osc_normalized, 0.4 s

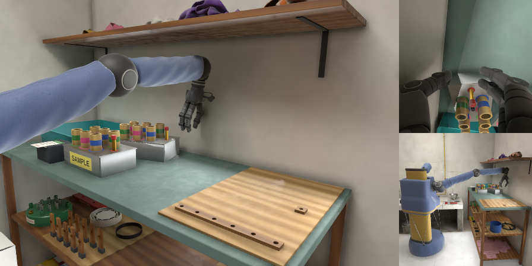R 599 -1125 158, 15 10 -98, -53 85 0, 60, tips 0 -42 176, 15 40 178, -15 40 178. Base. Camera -521 -526 372, 85 -49 -19, -49 -87 2

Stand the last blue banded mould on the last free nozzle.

[0.001, 0.008, 0.002, 0.000, 0.000, 0.000, 0.21, 0.000, 0.000, 0.000, 0.000, 0.000, 0.000, 0.000, 0.000, 0.000, 0.000, 0.000, 0.000]
